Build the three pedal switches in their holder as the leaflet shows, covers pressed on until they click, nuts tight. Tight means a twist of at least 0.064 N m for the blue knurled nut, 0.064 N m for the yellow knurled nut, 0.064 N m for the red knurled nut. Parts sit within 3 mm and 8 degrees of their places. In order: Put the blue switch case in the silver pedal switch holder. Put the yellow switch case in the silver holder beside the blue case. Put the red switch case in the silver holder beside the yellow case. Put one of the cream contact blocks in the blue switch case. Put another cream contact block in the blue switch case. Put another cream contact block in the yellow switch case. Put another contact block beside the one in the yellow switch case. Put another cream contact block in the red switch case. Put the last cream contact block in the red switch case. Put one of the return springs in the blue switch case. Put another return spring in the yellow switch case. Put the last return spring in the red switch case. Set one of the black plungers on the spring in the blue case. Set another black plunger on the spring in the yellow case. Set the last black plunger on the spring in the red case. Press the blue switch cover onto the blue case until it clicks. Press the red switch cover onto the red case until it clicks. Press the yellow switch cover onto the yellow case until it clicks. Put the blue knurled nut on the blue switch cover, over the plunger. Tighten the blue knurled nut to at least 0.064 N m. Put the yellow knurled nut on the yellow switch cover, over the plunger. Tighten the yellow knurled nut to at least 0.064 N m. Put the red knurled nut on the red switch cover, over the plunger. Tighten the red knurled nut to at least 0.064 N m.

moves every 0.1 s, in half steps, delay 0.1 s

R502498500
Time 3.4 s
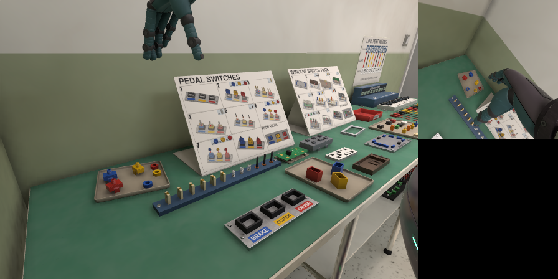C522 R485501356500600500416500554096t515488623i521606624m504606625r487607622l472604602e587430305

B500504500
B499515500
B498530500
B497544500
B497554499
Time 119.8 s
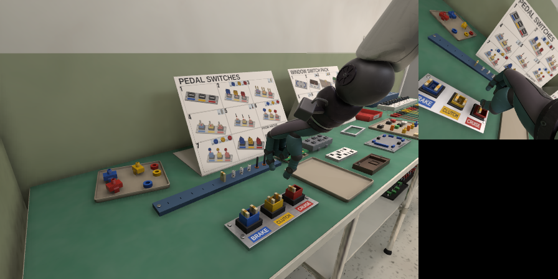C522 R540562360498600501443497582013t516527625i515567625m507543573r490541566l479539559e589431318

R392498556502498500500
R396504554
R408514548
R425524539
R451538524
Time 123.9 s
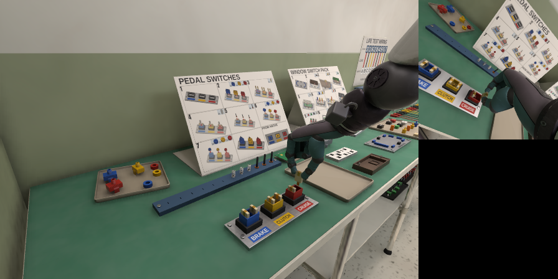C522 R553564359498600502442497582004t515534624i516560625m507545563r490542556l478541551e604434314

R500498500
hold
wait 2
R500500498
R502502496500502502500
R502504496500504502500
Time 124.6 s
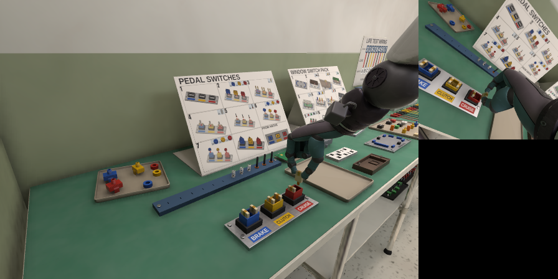C522 R553564359499600502442497582004t515534624i516560625m507545563r490542556l478541551e604434314

R502508496
R500510498
R500512498502502500500
R500512500
R500514498
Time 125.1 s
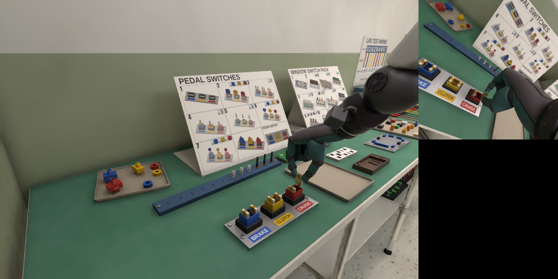C522 R554566359498600502444497583004t515534624i516560625m507545563r490542556l478541551e604435316

R500514500
R500512498
R500512498
R500512498
R500514498
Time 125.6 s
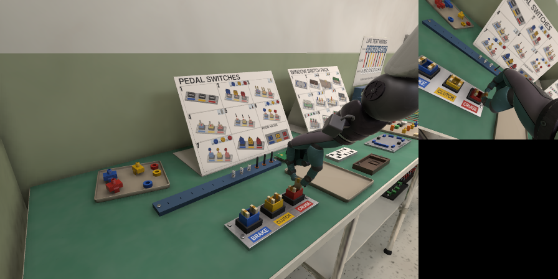C522 R554569359498600503444496583004t515534624i516560625m507545563r490542556l478541551e604437318

R500514498
R500512498
R500508498
R500504498
hold
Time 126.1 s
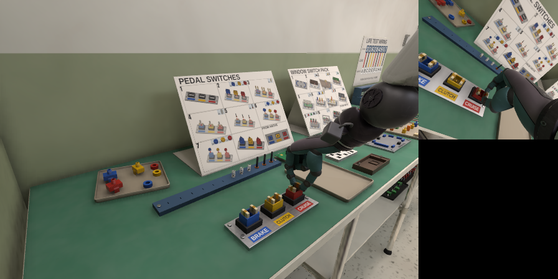C522 R554571358498600503444496583004t515534624i516560625m507545563r490542556l478541551e604440321

hold
Rt501507498i501493498
Rt500501500i500499500
Rt500498500i500502500
Rt500496500i500504500
Rt500496500i500504500
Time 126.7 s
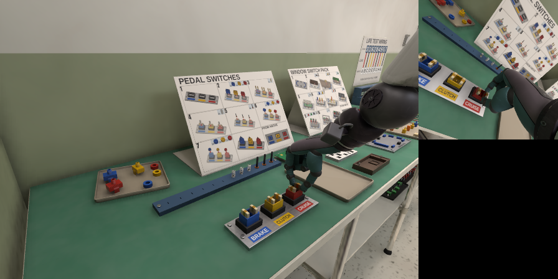C522 R554572358498600503444496583006t515532624i516562626m507545563r490542556l478541551e604440321

hold
hold
Rt500499500i500501500m500499505r500500503l500500503
R500490500t500499500m500498507r500499504l500499503
R500474500m499499509r500498507l501498506
R490460504t500499500
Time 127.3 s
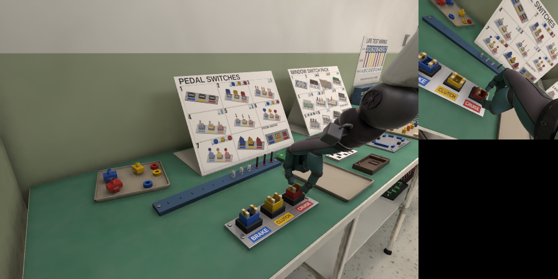C522 R554572358498600503444496583011t515529624i516566626m507543567r490542558l478541553e604440321

R473458515m499501504r500500504l500500503
R445466532500498502500i499500500r500500502l500500502
R418478551m500501502r500500502l500500502
R397488566502498502500r500500502
R385494573502498500500m500500501
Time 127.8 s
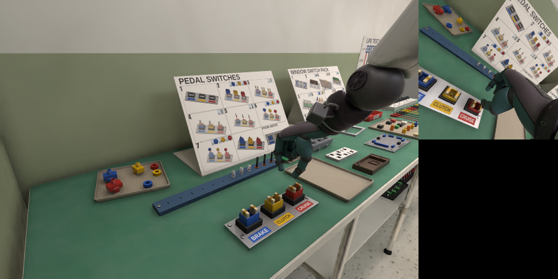C522 R546564363497600503444496583012t515528624i515566626m506543573r490540564l478540558e597435319

R387500570502498500500r500500501
R395508566502498500500e407524538
R414518553
R439532536504498500500
R467544519
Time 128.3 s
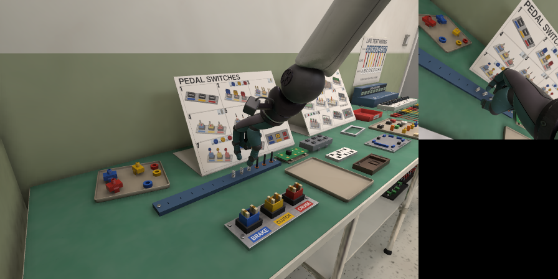C522 R523565379497600503443495582012t515528624i515566626m506543574r490540566l479539559e576438328

R486552507
R498544502
R500528498
hold
hold
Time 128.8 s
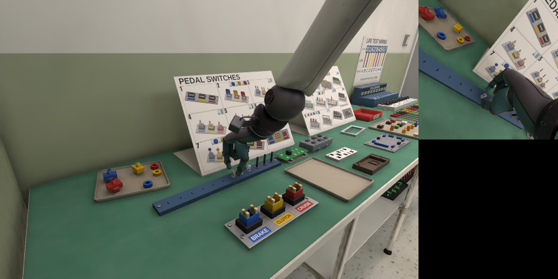C522 R519575381497600505442495581012t515528624i515566626m506543574r490540566l479539559e571446334

hold
Rt500504501i501494500
hold
Rt500504500i501493500
Rt500506500i500494500
Rt500506500i500494500
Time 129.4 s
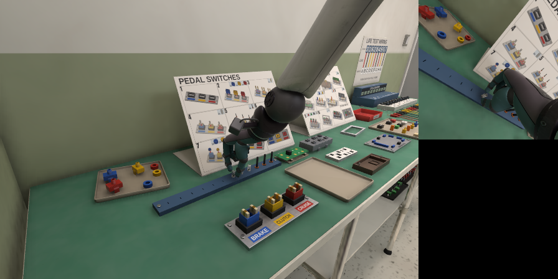C522 R519575381497600505442494581006t515531625i516561626m506543574r490540566l479539559e571447334

Rt500505500i501494500
Rt500502499
Rt500504498i501495498m500500499r500500499l500500499
R500496498m500500498r500500498l500500498
R500480496m500500497r500500497
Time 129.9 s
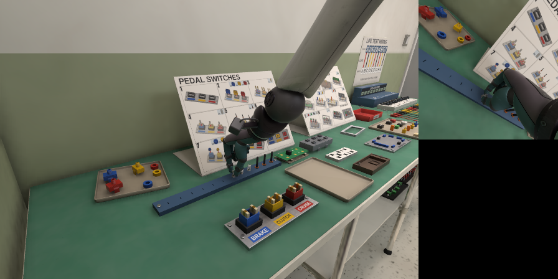C522 R519575381497600505442494581000t515535625i516556627m506543574r490540566l478539559e571447334

R502458492l501500498
R503444474
R506440450
R507454414
R508472386
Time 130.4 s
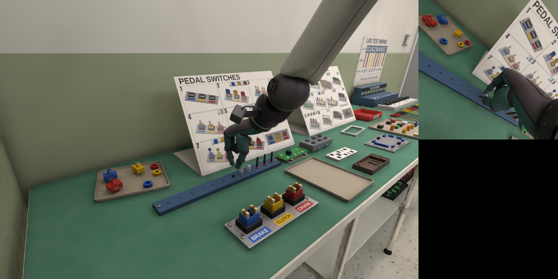C522 R519567378497600505442494581000t515535624i516556626m506544571r490540563l479539557e571439329

R509488366
R511496359
R513498363
R511500373e487488486
R510506400t501504499m500500499r500501499e490500498
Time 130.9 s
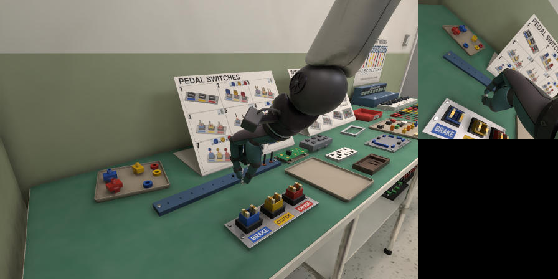C522 R521564351497600505442494581000t515535624i516556626m506544571r490540563l479539557e569431321

R507510428
R504510458498500500500
hold
hold
hold
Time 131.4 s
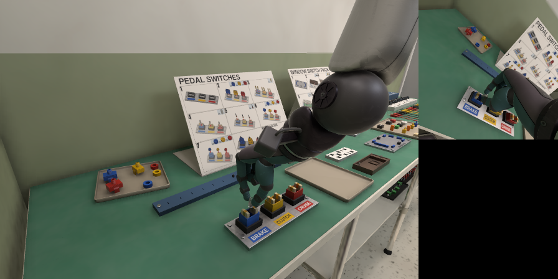C522 R522565336497600505442494581000t515535624i516556626m506544570r490541562l479540556e567431321

hold
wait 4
R500500498t502506499i501495499m500500499l500500499
R500502498i501494498m500500498r500500498l500501498
R500504498m500500497
R500508500r499501498l500501498
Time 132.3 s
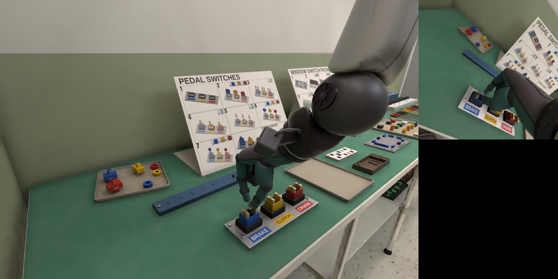C522 R522566336497600504442495582000t516535625i517556626m506544569r490541561l479540555e567431321

R500508500t501506498r499501498
R500510500m500500499
R502510498
R502512498
R502512498
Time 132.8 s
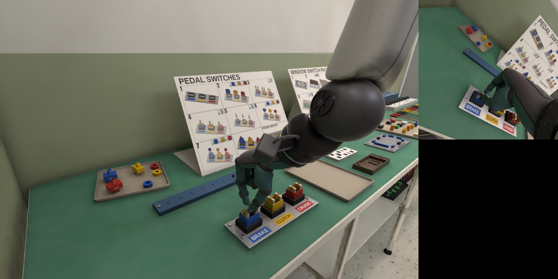C522 R522568336497600504442495582000t516535624i517556626m506544567r490542559l478541554e566434323

R500510498
R500510498
R502510498
R502510500
hold
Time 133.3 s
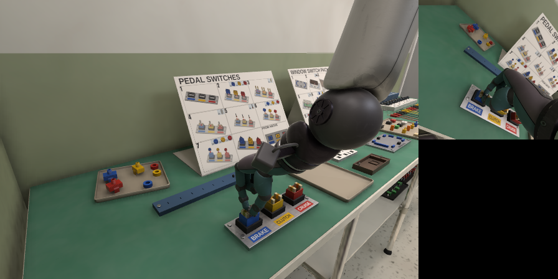C522 R522570336497600504442495581000t516535624i517556626m506544567r490542559l478541554e565436326

hold
hold
Rt500505499i500495499
Rt500502500i500498500
Rt500499500i500501500
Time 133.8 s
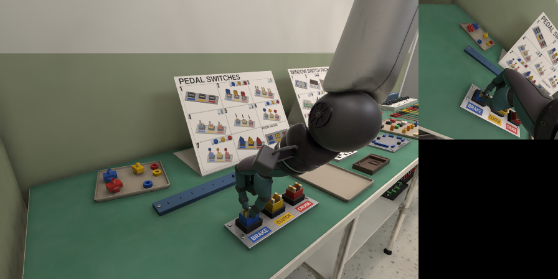C522 R522571336497600504442495582000t516535624i516556626m506544567r490542559l478541554e565437327

Rt500497500i500503500
Rt500495499i500505499
Rt500493500i499508499m500500502r500500502l500500502
Rt500497500i499506500m500501504
hold
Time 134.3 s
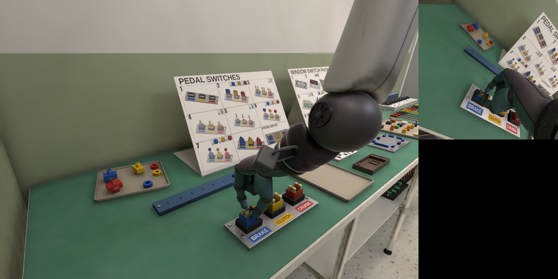C522 R522571336497600504442495582008t516530624i516562625m506544568r490542560l478541554e565437327

R502496498t499501500m500501503r500500502l500500502
R502484498i500499500m500500502r500500502
R502468502m500500502
R503462520m500500502r500500502l500500501
R504464544l500500501
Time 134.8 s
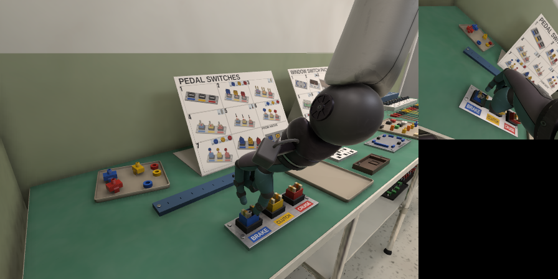C522 R522568337497600504442495582009t515530624i516564626m506544572r490542563l478541557e566435325

R505476578m500500501r500500502
R508484604m500499501r500499501
R509492622r500499501l501499501
R511496628m500499501r500499501
R511498632
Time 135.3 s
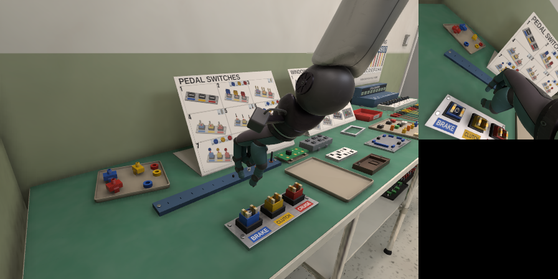C522 R523564356497600504442495581009t515530624i516564626m506544574r490541565l478540558e571431321

R511500630
R509506620l500499501
R508514604
R505528572
R504540544
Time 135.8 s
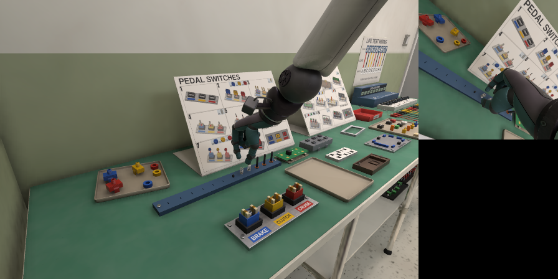C522 R525566382497600504442495581009t515530624i516564626m506543574r490540566l478539559e576438327

R503548518l501500500
R502548506
R500534500
hold
hold
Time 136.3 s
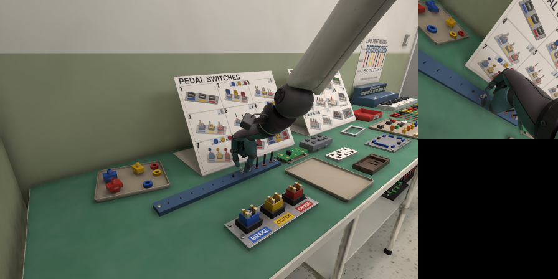C522 R525575386497600504442495581009t515530624i516564626m506543574r490540566l479539559e577447334

hold
Rt500505500i500494500
hold
Rt500505500i500494500
Rt500505500i501493500
Rt500505500i501494500
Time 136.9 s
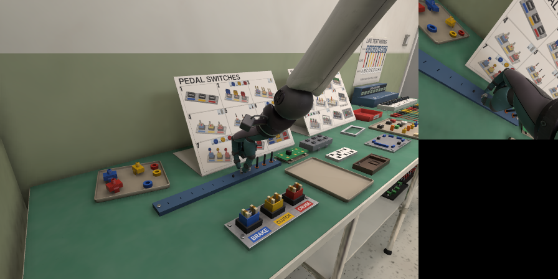C522 R525575386497600504442495582001t515534625i516558626m506543574r490540566l479539559e577448334

Rt500502500i500496499
R502496496t501503499i501496498m500500498r500500499l500500499
R502482496t501503498m500500497r500500498l500501498
R504462494r500500497
R507446480m500500498l500501498
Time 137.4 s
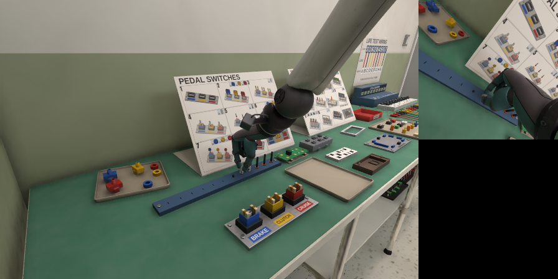C522 R525574386497600504442495582000t515535625i516556626m506543572r490540564l479539558e577447334

R514442457
R521454427e524448455
R530470399e528454457
R535486381
R537494374
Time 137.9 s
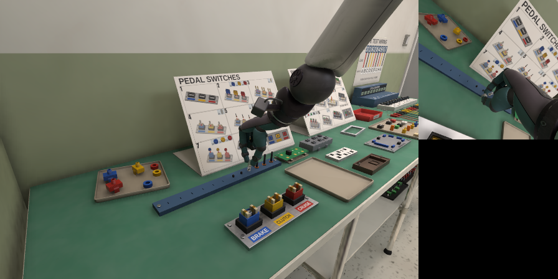C522 R529564373497600505442495582000t515535624i516556626m506543571r490540563l478540557e580437326

R535498379
R534500389
R527506413
R520510437
R511510464
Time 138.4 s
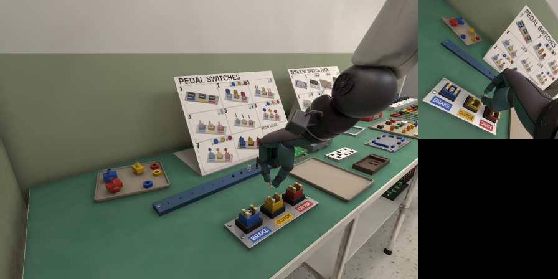C522 R536564350497600505442494582000t515535624i516556626m506543571r490540563l478540557e584431320

hold
hold
hold
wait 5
Rt500506499i500495498m500500498r500501499l501500499
R502502498m500500497r500501498l501500498
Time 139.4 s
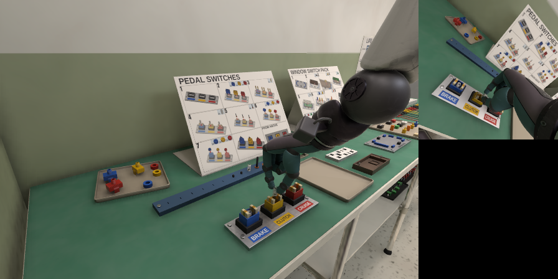C522 R536565347497600504442495582000t515535624i516556626m506543571r490540563l478540557e585432320

R502506500i501494498r500501497
R502508500t501506498m500500498l500500498
R500510500m500501498
R500510498r500500499
R500512498
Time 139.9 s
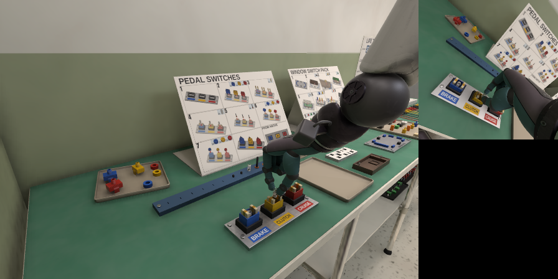C522 R537567347497600504442495582000t515535624i516556626m506544567r490541560l479540554e585433321

R500510498
R500510498
R500510498
R502512498
R502512498
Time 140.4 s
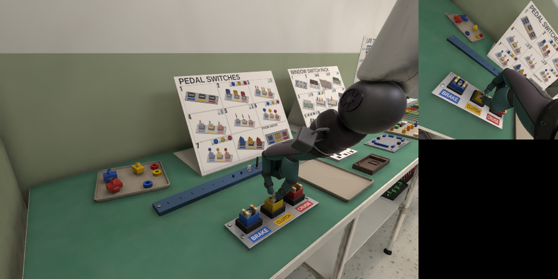C522 R536569347497600504442495582000t516535624i516556626m506545567r490541559l479540554e585436324

R502510500
hold
hold
hold
R500498498t500504499i500495499
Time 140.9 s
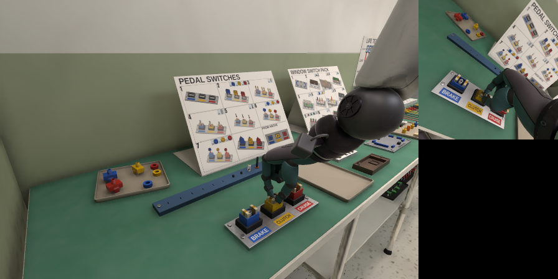C522 R537571347497600504442495582000t516535624i516556626m506545567r490541559l479540554e585438326

Rt500502500i500498500
Rt500499500i500501500
Rt500497500i500503500
Rt500495499i500505499
Rt500494500i499508499m500499503r500500502l500500502
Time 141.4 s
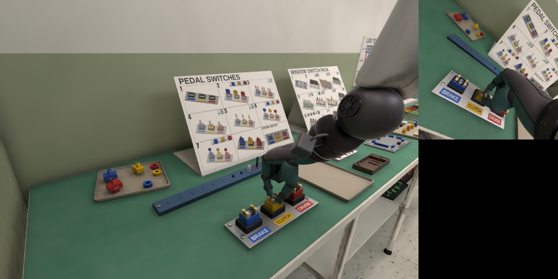C522 R537571347497600504442495582003t515533624i516558626m506545566r490541559l479540554e585437326

Rt500497500i499506499m500499505r500499504l500500503
Ri499503500r500499505
R500498498m500500504r500499504
R500486498l500500502
R500470500m500500502r500500502
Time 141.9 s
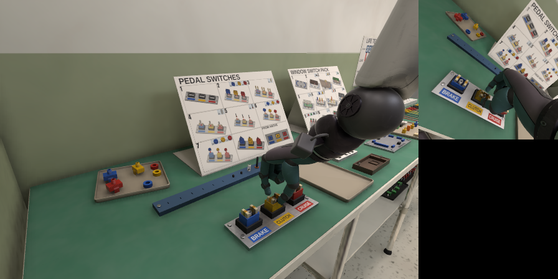C522 R537571347497600504442495582009t515530624i515564625m507543572r490540565l478540557e585437326

R499462516m500500502
R497464536
R493474566l501499501
R490484590
R486490609
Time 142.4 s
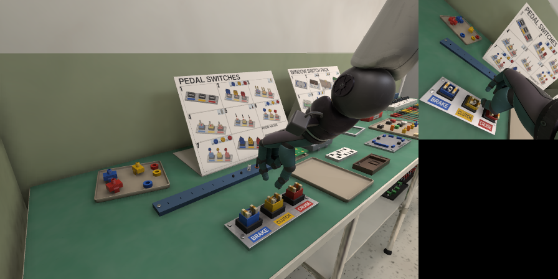C522 R536564354497600504442495582009t515530624i515564625m507543574r490540566l479540559e585432320

R485494617
R485498621
R485502619502500502500
R486508607
R489516588
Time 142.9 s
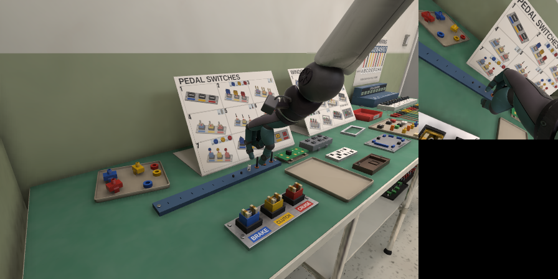C522 R532564379497600504442495581009t515530624i515564625m507543574r490540566l479539559e585437325

R492530560
R497542534
R498548512
R500544502
R500530498
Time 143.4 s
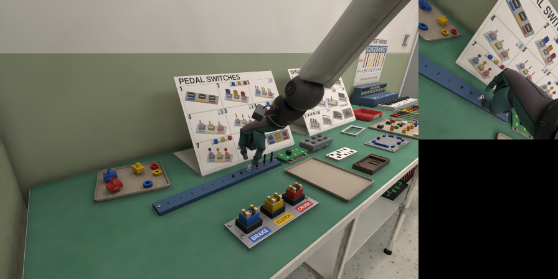C522 R531572390496600504442494581009t515530624i515564625m507543574r490540566l479539559e585447333

hold
hold
hold
Rt500504500i501496500
hold
Ri500495500
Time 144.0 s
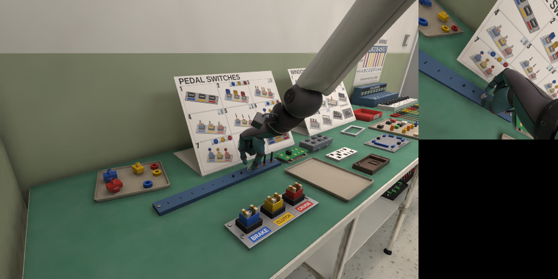C522 R531575390496600505442494581007t515531624i516562625m507543574r490540566l479539559e584450335

Rt499504500i500495500
hold
Rt500503500i501495500
Rt500501500i500498500
Rt501502499i501497499m500500498r500500498l500500499
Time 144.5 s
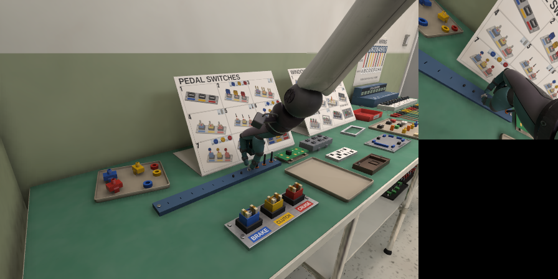C522 R531575390496600505442494581001t515535624i516557626m507543574r490540566l479539559e584450335

Rt501505499i501496499m500500497r500500497l500500498
R502482496
R502464494i500496499m500500498r500501498l500501498
R509446482
R521444465
